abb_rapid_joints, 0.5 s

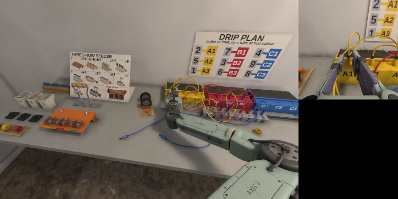R joints 58 91 -109 112 -16 -55 -71, 917 -28 91, 100 1 -5, 1 -100 2, 22. Torso joints 606. Base. Head 9 38. Camera 241 14 548, 78 12 -62, 16 -99 0
MoveAbsJ [57.9,91.1,-109.2,111.7,-15.8,-55.3,-70.8], vmax, fine, tool0;
g_MoveTo 22.4;
Set_torso [605.9];
Set_base [0.0,0.0,0.0];
Set_head [9.1,38.1];

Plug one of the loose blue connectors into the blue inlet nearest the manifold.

MoveAbsJ [62.3,97.5,-105.3,123.8,-6.6,-60.7,-74.4], vmax, fine, tool0;
